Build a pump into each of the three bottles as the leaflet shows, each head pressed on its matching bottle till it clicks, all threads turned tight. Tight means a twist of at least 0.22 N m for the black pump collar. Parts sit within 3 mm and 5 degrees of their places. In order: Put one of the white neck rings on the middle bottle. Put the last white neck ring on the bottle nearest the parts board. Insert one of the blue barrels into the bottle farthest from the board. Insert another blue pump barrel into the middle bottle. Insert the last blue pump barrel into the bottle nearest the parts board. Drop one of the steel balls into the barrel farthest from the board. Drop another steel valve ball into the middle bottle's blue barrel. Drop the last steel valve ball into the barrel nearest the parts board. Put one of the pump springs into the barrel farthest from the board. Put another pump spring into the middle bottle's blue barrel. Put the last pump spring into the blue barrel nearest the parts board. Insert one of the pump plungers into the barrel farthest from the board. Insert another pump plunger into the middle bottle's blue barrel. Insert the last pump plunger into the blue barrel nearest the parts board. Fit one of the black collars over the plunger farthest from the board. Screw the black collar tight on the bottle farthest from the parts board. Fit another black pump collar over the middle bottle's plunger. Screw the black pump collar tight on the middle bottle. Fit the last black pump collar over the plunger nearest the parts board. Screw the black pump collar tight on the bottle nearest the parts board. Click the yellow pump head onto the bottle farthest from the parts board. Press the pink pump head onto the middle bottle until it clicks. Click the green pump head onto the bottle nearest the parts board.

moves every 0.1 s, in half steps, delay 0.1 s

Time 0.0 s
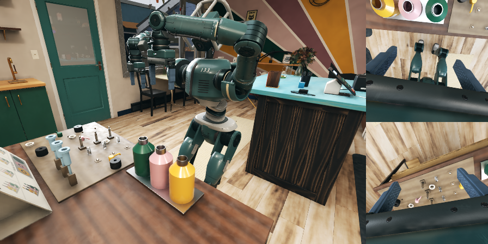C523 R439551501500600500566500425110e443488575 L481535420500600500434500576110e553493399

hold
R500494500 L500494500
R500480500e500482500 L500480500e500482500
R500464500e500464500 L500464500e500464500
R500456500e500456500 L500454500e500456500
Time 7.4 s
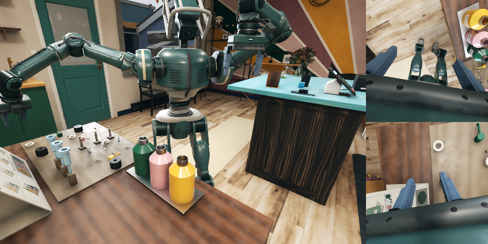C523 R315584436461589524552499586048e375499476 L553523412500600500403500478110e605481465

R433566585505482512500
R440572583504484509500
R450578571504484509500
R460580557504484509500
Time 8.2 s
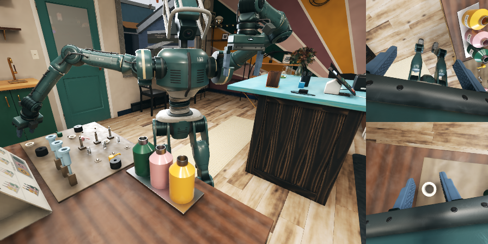C523 R296612462447583518532500595048e372511475 L553523412500600500403500478110e605481465

R500502500
hold
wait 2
R508516494
R514532487
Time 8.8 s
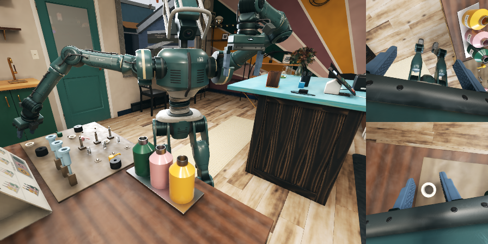C523 R296613462447583518533500595048e372512474 L553523412500600500403500478110e605481465

R514540487
R509536490
R506528495
R501518498
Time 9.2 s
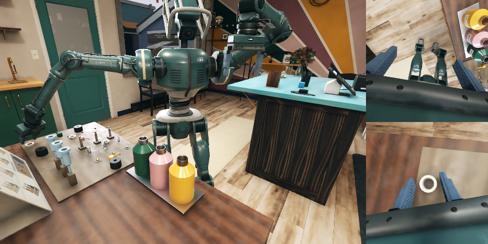C523 R299621459447583518533500595048e372516471 L553523412500600500403500478110e605481465

R500514500
R500514500
R500510500
hold
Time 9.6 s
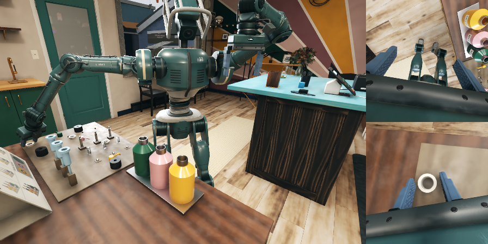C523 R299624459447583518533500595048e372519470 L553523412500600500403500478110e605481465

hold
R500500500500500500460
R500500500500500500460
R500500500500500500460
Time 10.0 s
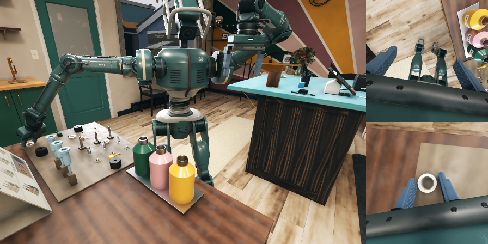C523 R299624459447583518533500595038e372520470 L553523412500600500403500478110e605481465

R500500500500500500465
R500496500
R501482498500498500500
R502460494500494500500
